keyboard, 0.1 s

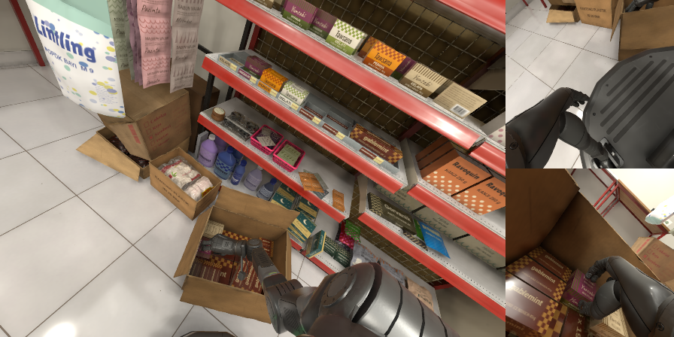R 115 884 286, -32 94 14, -93 -34 13, 45, tips 15 17 124, 24 76 125, 6 77 126, -10 40 66, -21 39 59. L -60 745 -223, 34 93 -16, 44 -31 -85, 96, tips 15 12 123, 21 -106 124, 4 -106 125, -13 -107 122, -28 -104 102. Base. Head -48 29. Camera 1049, 25 70 67, 94 -34 0

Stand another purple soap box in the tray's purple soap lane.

R> f4
